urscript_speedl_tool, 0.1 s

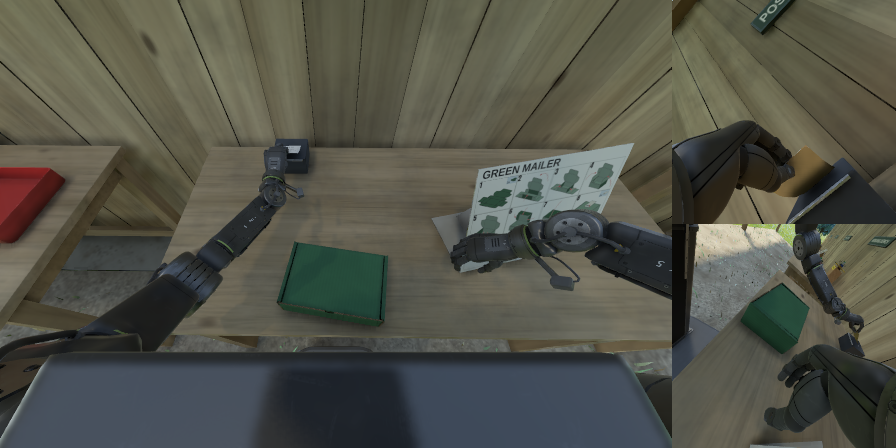R 307 514 202, 8 100 -2, -97 8 25, 35, tips 12 15 104, 18 63 105, 3 63 105, -11 64 102, -23 65 92. L -166 531 600, 1 53 85, -1 85 -53, 0, tips 13 -37 103, 19 -44 105, 6 -44 105, -8 -34 48, -18 -35 43. Base. Head 0 58. Camera 1474, 0 85 53, 100 0 0

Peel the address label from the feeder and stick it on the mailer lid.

speedl(in_tool([0.000, 0.000, 0.000, 0.00, 0.00, 0.00]), a=5) # right
rq_move(144) # right
set_thumb([0.000, 0.000, 0.000]) # right
set_index([0.000, 0.000, 0.000]) # right
set_middle([0.000, 0.000, 0.000]) # right
set_ring([0.000, 0.000, 0.000]) # right
set_little([0.000, 0.000, 0.000]) # right
speedl(in_tool([0.000, 0.000, 0.000, 0.00, 0.00, 0.00]), a=5) # left
rq_move(255) # left
set_thumb([0.000, 0.000, 0.000]) # left
set_index([0.000, 0.000, 0.000]) # left
set_middle([0.000, 0.000, 0.000]) # left
set_ring([0.000, 0.000, 0.000]) # left
set_little([0.000, 0.000, 0.000]) # left
set_base([0.000, 0.000, 0.00])
set_head([0.00, 0.00])
